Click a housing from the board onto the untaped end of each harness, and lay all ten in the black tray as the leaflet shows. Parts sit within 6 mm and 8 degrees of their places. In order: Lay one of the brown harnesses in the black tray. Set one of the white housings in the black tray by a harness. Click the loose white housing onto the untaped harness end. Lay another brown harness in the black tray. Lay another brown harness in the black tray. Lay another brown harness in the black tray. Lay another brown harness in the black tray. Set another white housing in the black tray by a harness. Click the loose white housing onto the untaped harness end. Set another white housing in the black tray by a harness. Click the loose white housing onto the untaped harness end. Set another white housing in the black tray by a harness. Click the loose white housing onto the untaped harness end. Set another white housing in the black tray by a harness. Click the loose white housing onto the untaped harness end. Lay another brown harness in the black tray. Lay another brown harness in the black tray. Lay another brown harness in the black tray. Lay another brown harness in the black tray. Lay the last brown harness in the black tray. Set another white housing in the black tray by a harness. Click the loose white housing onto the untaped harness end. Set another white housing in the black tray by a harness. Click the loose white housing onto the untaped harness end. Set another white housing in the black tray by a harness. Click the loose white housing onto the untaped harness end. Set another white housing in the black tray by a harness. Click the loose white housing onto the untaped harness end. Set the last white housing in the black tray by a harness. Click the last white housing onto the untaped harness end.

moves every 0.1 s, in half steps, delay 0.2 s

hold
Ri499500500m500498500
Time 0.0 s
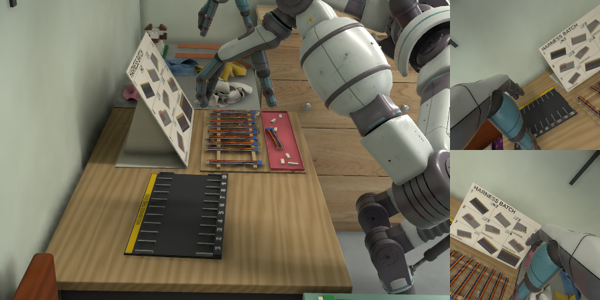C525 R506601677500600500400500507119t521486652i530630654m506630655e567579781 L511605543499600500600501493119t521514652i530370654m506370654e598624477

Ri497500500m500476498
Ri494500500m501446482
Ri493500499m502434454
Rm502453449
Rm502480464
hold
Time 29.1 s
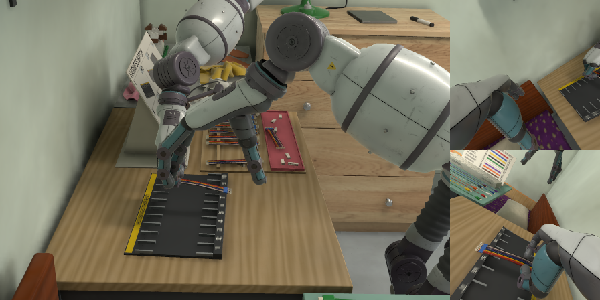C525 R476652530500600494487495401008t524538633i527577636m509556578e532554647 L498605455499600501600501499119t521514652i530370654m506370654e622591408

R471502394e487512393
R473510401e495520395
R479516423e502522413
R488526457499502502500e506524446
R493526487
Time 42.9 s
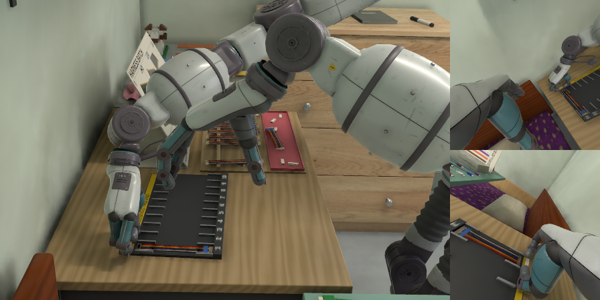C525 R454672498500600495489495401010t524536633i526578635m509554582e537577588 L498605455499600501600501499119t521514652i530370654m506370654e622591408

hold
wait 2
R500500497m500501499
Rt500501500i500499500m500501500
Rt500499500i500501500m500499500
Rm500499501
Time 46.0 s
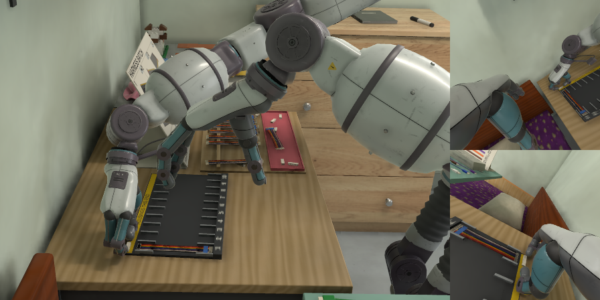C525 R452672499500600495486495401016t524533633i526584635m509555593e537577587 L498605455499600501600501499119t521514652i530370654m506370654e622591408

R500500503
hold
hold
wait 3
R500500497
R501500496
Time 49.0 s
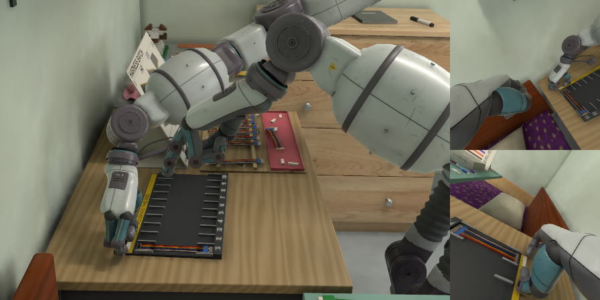C525 R452672499500600495486495401016t524533633i526584635m509555593e537577587 L498605455499600501600501499000t545403617i540365651m507450582e622591408

R500494500 L513552533t499500499
R500482500 L517572546500502500500
R500476500500506500500t500497500i499503500 L521586557
R503482500500518500500t500493501i499507500 L523592561498502499500
R506492502502528501500e481478561 L523588558
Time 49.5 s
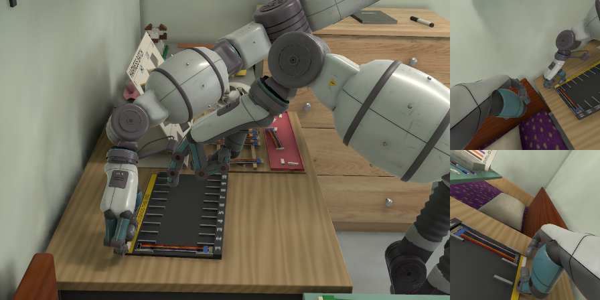C525 R452670499499600495486495401016t524533633i526584635m509555593e537576589 L501615461499600501600501499000t544404617i540364649m507450581e625596411

R507496501500536500500t500496500e475460554 L519576550500502500500
R508498499500542500500 L515566542
R510502500501540498500 L513560535500502500500
R510502500501534498500 L512550530
R504500501500530500500 L511540529
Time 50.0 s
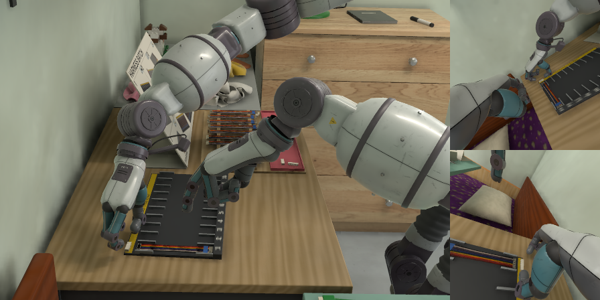C525 R453668499498600496461496408026t524526633i525591635m509555593e531567602 L506636475500600501600500498000t544404617i540364649m507450581e630606419

R507500501500528500500 L510538526
R507498501501528498500e489450479 L509540525499502502500
R508498499501530498500e494470488 L510540526
R507502501500532497500e499498502 L510542526
R506502499501534498500e502520514 L511544529
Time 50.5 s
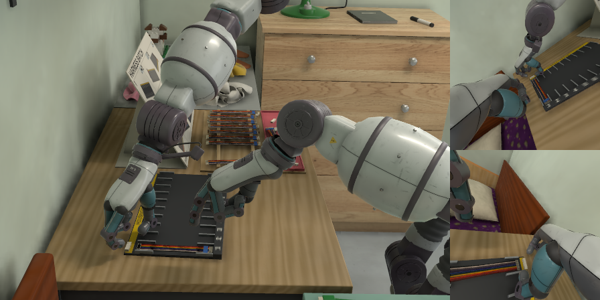C525 R455668499497600497437496422027t524526633i525591635m509555593e527552599 L508647483500600500600500497000t544404617i540364649m507450581e633612424

R503498500501536498500e507538521 L509544530
R506500499501544498500e511552519 L508542522
R506496499503556500500 L506536515500502500500
R510502500503564500500 L507530508
R512500497502564501500e520554480 L502518504500500500500
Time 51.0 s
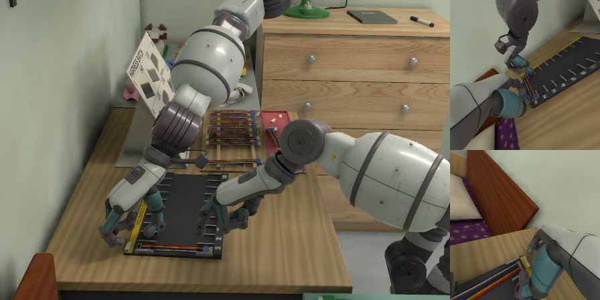C525 R457668499499600498416498447027t524526633i525591635m509555593e528558603 L511658489500600500600500496000t544404617i540364649m507450581e636617429

R508500499503552500500e527566485 L500510500
R509504502501536498500e524560488 L499506502
R503502502503522500500e517540491 L499502502
R503502500502512501500e513528493
Re511522496
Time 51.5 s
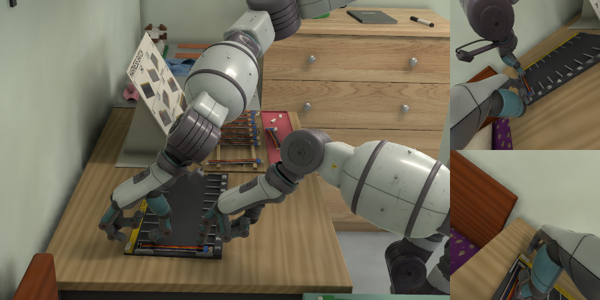C525 R459668499499600499400499492027t524526633i525591635m509555593e533571600 L511663491500600500600500496000t544404617i540364649m507450581e637619431

R501502498500502500500e508518499
Re506514499
R502502501
hold
hold
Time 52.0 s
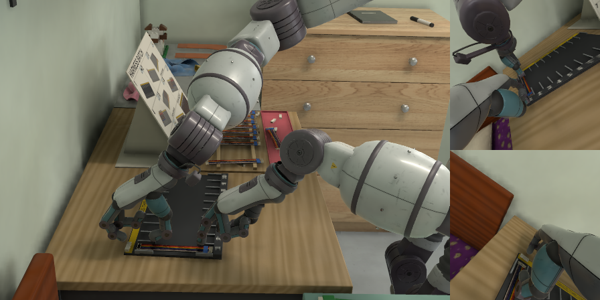C525 R459668499499600499400499498027t524526633i525591635m509555593e535577599 L511663491500600500600500496000t544404617i540364649m507450581e637619431

hold
hold
R496502499501506496500e508514486
R491506498500512490500e517526475
R491512498501514488500e516522469
R493516499501512493500 L500502500
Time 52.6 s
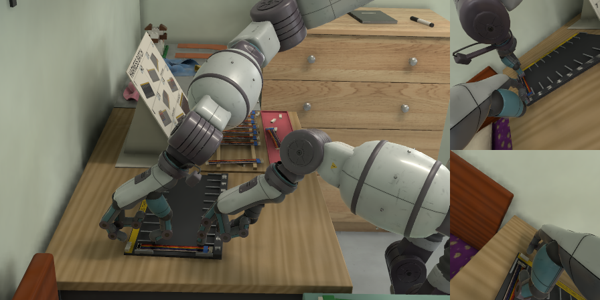C525 R459668499500600500400500499027t524526633i525591635m509555593e536578599 L511663491500600500600500496000t544404617i540364649m507450581e637619431

R500510500501506496500 L504512505
R504502501 L504522511
R512498501 L505530509
R518500499 L502534504
R521502499499500502500 L500534500
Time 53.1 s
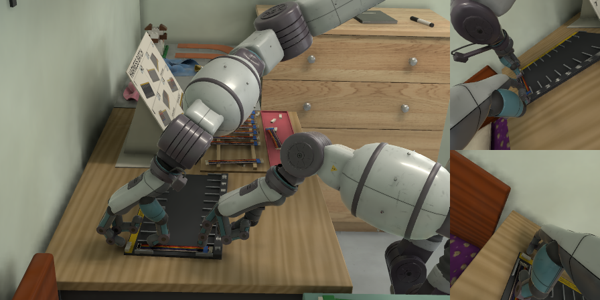C525 R458670499507600500400507507027t524526633i525591635m509555593e538581594 L512666492500600500600500496000t544404617i540364649m507450581e638620432

R521504499499500504500 L503538500i500501501
R520514498501496508500 L504536498i500502502
R516520499501492511500 Li500503502
R511520499501492508500i501495499e508520516 Li499507503
R507516501i501491498
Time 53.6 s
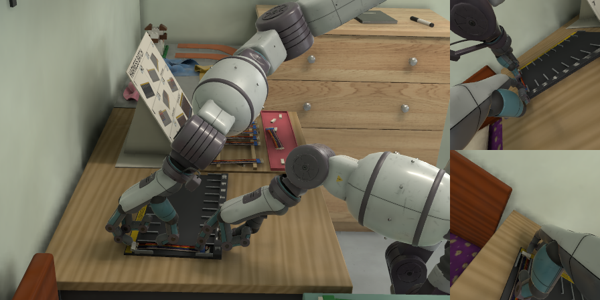C525 R463670499503600499400503506029t524526633i524595636m509555593e539583597 L512670492495600501600505496000t544404617i541358647m507450581e641621434

Ri501489498 Li499509504
Ri501487497
Rt500498501i501488497 Li500510504
R501508498t500497502i501487497 L498524499495500484500i499511505
R500508500i502486496 Li499512505
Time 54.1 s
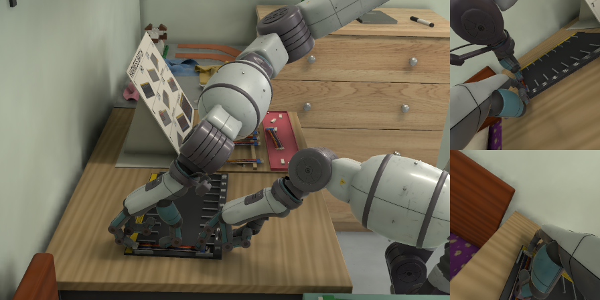C525 R464672499499600500400499502030t524526632i524598636m509555593e540585599 L512670492493600502600507496000t544404617i540359647m507450581e643621434

R498508499t501497502i502485496 Li499513505
R498508499i502485496 Li499514504
R497508498501500498500
R494508498501500496500 Li500514505
R494508498499500494500t500499501i502488496
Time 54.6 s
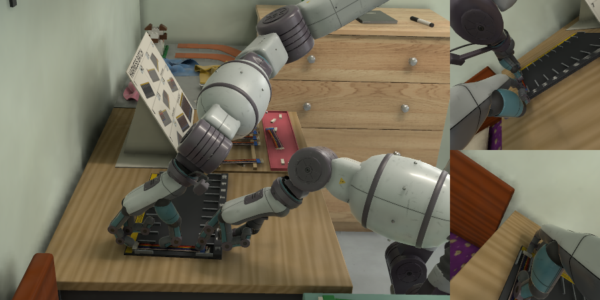C525 R464672500499600500400499503030t525524633i524594635m509555593e540585599 L511670493493600502600508495000t544404617i540360648m507450581e642621434

R492506497499500492500 Li500515505
R488504499499500489500t499500501 Li499516505
R487502497500500487500i501492498 Li499517505
R490500497i500495498 Li499517506
R495500496500500497500t500501500i500498499
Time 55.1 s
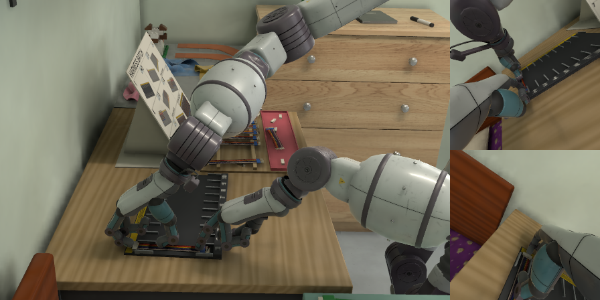C525 R462672500507600499400507503028t525522634i525588634m509555593e539584597 L511670492493600502600508496000t544404617i541361648m507450581e642621434

Rt500501499i499500500
Ri499502501 Li498517505
R498498499i499503501 Li498518505
R494482498501500506500i499505501
R490462497501498511500t500502500i500499502 L507526498
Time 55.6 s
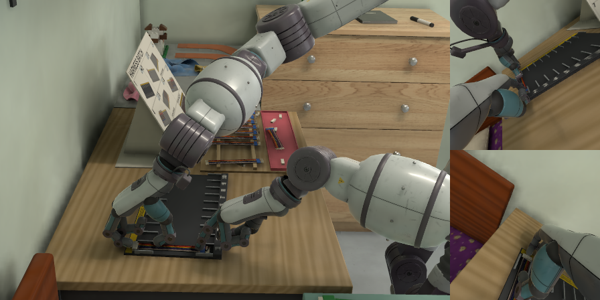C525 R461672499510599499401510503026t524523634i526585633m509555593e539583595 L511669492493600502600507496000t544404617i541362649m507450581e642621434

R491446498500488510500t500505500i500496501e482472529 L507512498i498518505
R493444499501476506500e479468540 L507492498
R490460500500456503500t500505500e482470546 L506472499
R494488498499436502500t500504500e488480549 L507458498i498512503
R492500501498426503500t500504500e490480548 L515448497i500498500
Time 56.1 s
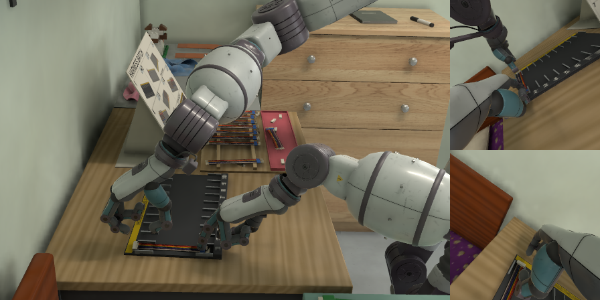C525 R459661499503600500400503495022t524527634i525585635m509555593e536578601 L511668492495600501600505496000t544404617i540369651m507450581e641621433

R492502501495426504500t500500499i500498499 L530452498i501488497
R493504499495432504500t500504498i501494498m500500497e490474525 L548466497i501486496
R494504501494438501500t500501500i500500501m500499500 L559474495i501489497
R493502499494444501500t500503500i500498500m500500499e493480502 L556482496
R493504499494448501500t500499501i499503501m500500501 L541490496
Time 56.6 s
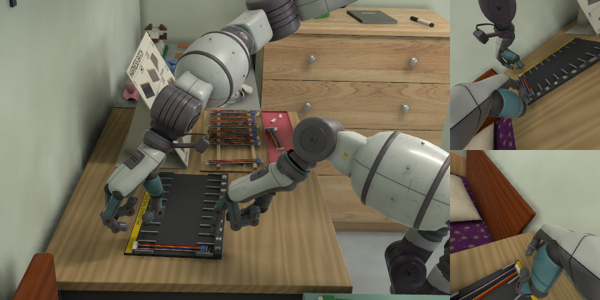C525 R457659499500600501421500439016t524532633i526582634m509555592e533572611 L517657492499600500600501495000t544404617i539369651m507450581e641617429

R493502499494450501500 L524494498
R493506499494452501500m500500501 L516496499
R493514499496452499500 L511498499
R493516499496452499500 L508500499
R498522499497460500500e512520446 L507502498
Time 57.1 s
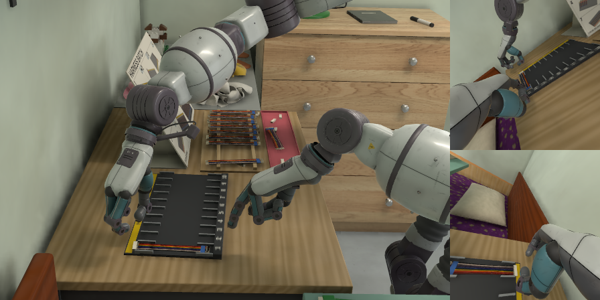C525 R456659498498600498458497409016t524533633i526583635m509554592e533572609 L527653491499600500600501495000t544404617i540364650m507450581e648613425

R500530500497476500500e509510456 L506502499
R497530500500490500500
R499524502500496500500
R500514500
hold
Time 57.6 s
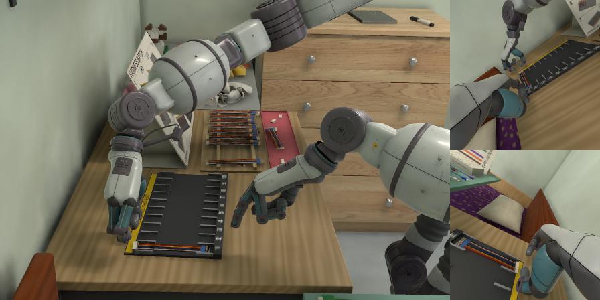C525 R455665498499600495485495401016t524532633i526584635m509554593e536577597 L529653491500600500600500496000t544404617i540364650m507450581e650613424

R501504498
hold
hold
hold
hold
hold
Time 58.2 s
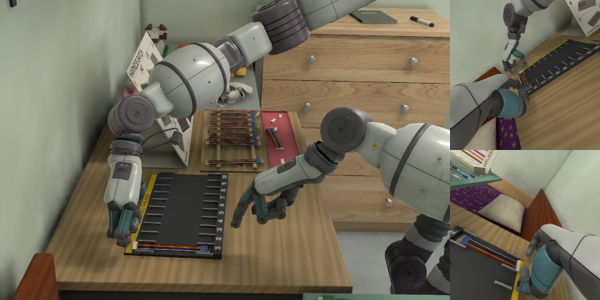C525 R454666498499600495486495401016t524532633i526584635m509554593e536578596 L529653491500600500600500496000t544404617i540364650m507450581e650613424

hold
hold
R501504498 L500500500
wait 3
R499512504
R499522507
R499528504
R499522502
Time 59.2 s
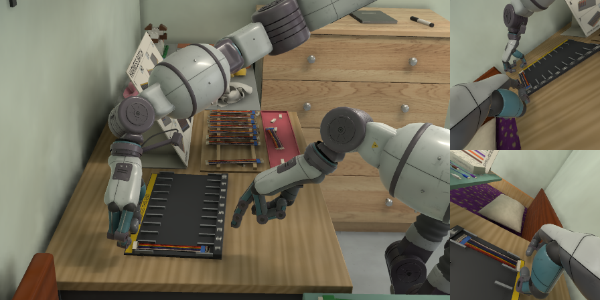C525 R454667498499600495486495401016t524532633i526584635m509554593e537578595 L529653491500600500600500496000t544404617i540364650m507450581e649613424

R500514500
R501508498
R500504497
R499502494
hold
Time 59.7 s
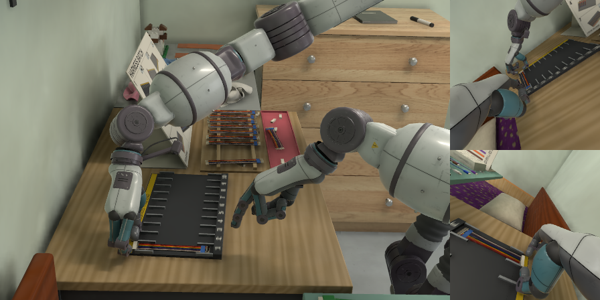C525 R454672499499600494486494401016t524532633i526584635m509554593e539580591 L529653491500600500600500496000t544404617i540364650m507450581e649613424

R499502494
hold
hold
hold
R500500497
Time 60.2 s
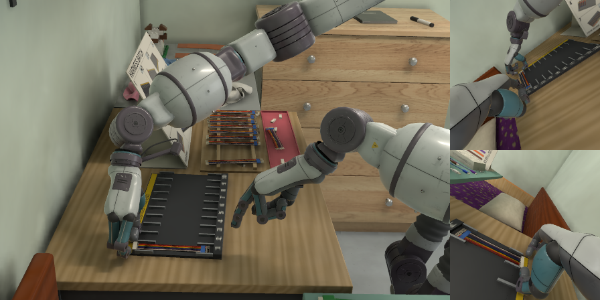C525 R454672498499600495486495401016t524532633i526584635m509554593e539580590 L529653491500600500600500496000t544404617i540364650m507450581e649613424

R498498496
hold
hold
hold
R500500503
R501498506
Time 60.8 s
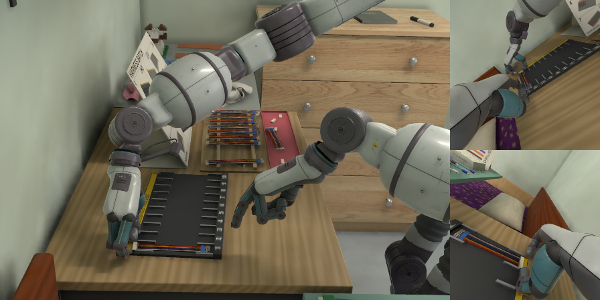C525 R454672497499600495486495401016t524532633i526584635m509554593e539580589 L529653491500600500600500496000t544404617i540364650m507450581e649613424

hold
hold
hold
R500490500 L482508501
R500480500t500498500i500502500 L459518501
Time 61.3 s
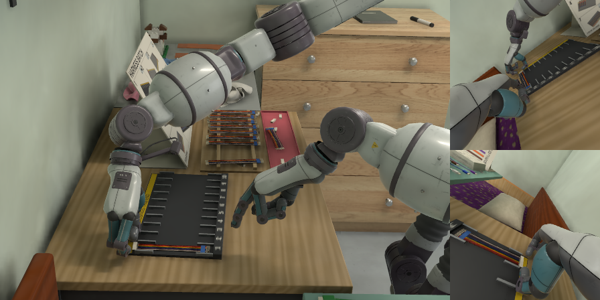C525 R454672498499600495486495401016t524532633i526584635m509554593e539580590 L529653491500600500600500496000t544404617i540364650m507450581e649613424

R499480502500510500500t500495500i499506500 L435528503
R502490501501524498500t500494500i499507500 L424534504
R504496501501536498500e485486559 L442530503
R506496499500540500500i500502500 L472522501
R509498502500542500500 L490516500
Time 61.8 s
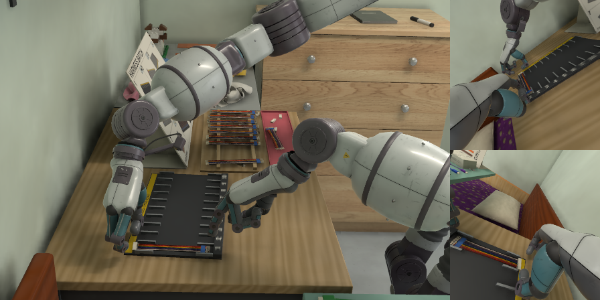C525 R454668498499600496475496403025t524527633i525590635m509554593e537579597 L515659491501600500600499495000t544404617i540364650m507450581e640617429

R512500501501542498500e489480534 L496512499
R510500500501544498500e498496526 L496506499
R507502501501544498500e508518522 L497506500
R507502498500548500500e519542515 L497504500
R506500499500552500500 L499504502
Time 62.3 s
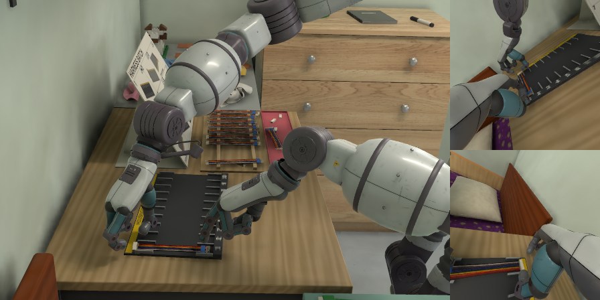C525 R456668498498600497440497420026t524526633i525591635m509554593e534574607 L512662491500600500600500495000t544404617i540364650m507450581e638619431

R506500502501558498500
R506498502503564500500
R507502501503568500500
R507502501503566500500
R506500502503556500500
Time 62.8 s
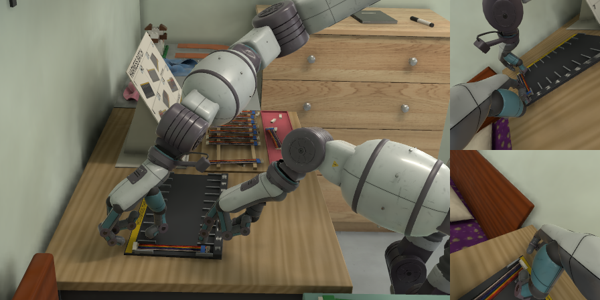C525 R458668499499600498409498459026t524526633i525591635m509554593e538583608 L512663492500600500600500495000t544404617i540364650m507450581e637619432

R507500501503540500500
R504502501504524498500e502498474
R503502500503514500500
R499502502503508500500e493488489
hold
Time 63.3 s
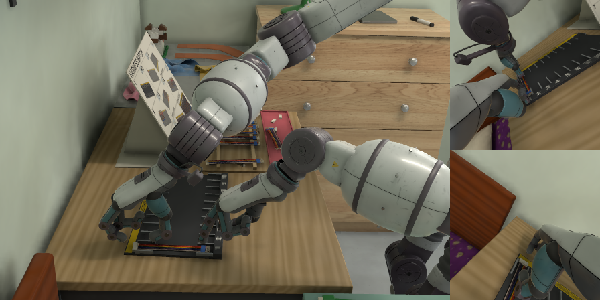C525 R459668499499600499400499495026t524526633i525591635m509554593e541588601 L512663491500600500600500495000t544404617i540364650m507450581e637619432

hold
R501498498 L498498499
hold
hold
hold
R504502501499510494500 L502514504
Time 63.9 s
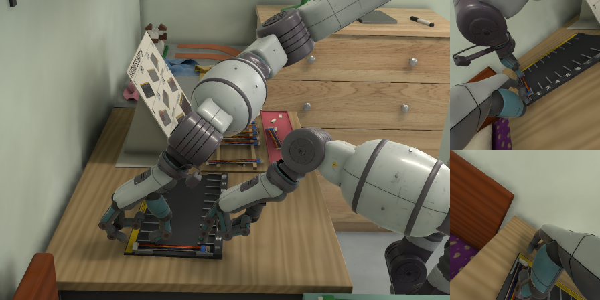C525 R459668499499600500400499498026t524526633i525591635m509554593e540586599 L512663491500600500600500495000t544404617i540364650m507450581e637619431

R510506500500516490500 L502526507
R513512500499518489500 L505536506
R512514501499516492500 L506534499
R512512501 L508534499i500499499
R514508498500502503500 L510538497
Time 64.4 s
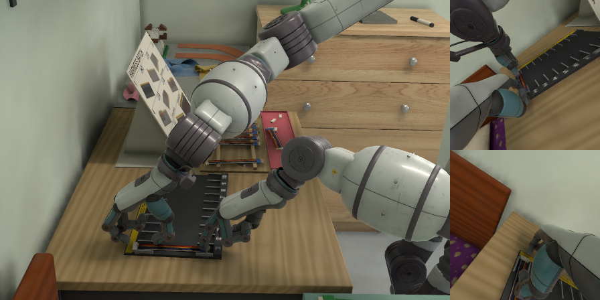C525 R461670499505600499400505508026t524526633i525591635m509554593e541587597 L512668492500600500600500495000t544404617i540363650m507450581e638621433

R516512499503494510500 L507536498i500503501
R514518501503488512500i500499500 L504530498
R506518502501490508500
R500514503
Ri499501502 Li500508503
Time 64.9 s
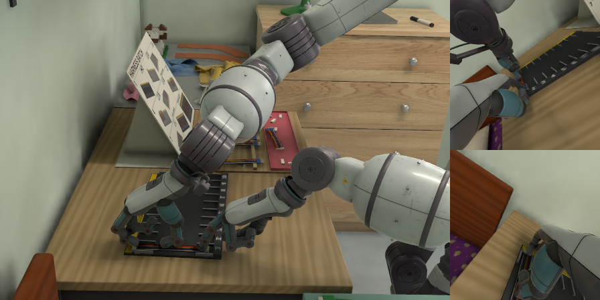C525 R465671499499600500400499505026t524526633i525590633m509554593e543590598 L514670492494600501600506495000t544404617i540357646m507450581e643621434

Ri499502503 Li501509504
R496510502 Li500513505
R494502501502500494500 Li500514506
R492492501502500491500i499503503e490484497 Li500515506
R492484501500500490500i499503503e488480499 Li500516506
R492480501500500490500 Li500514505
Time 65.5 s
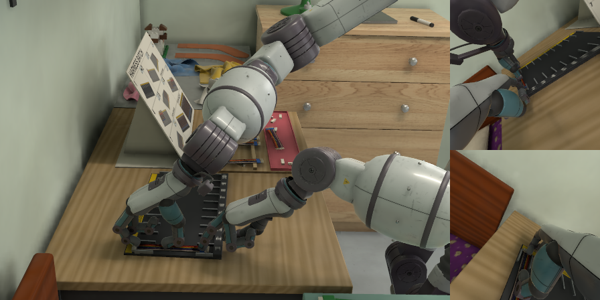C525 R466671499499600499400499505025t524526633i525589634m509554593e543590600 L514670492493600501600507496000t544404617i540357646m507450581e644621434

R494484501i500500499 Li500515505
R496494499i501499498 Li500515505
hold
Ri500499499 Li499515506
Li499516506
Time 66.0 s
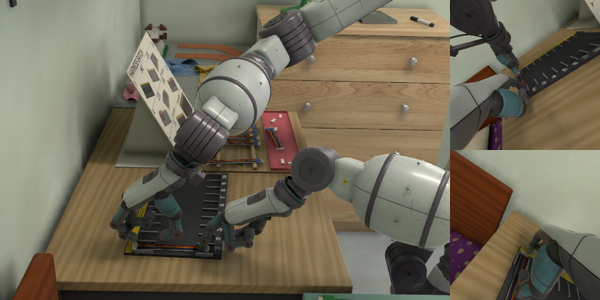C525 R465668500505600500400505505026t524526633i525591636m509554593e541587600 L513670492493600501600507496000t544404617i541359647m507450581e644621434

Li499517506
R496500499 Li499519506
R493502499 Li499520507
hold
Li498520507
Li498520506
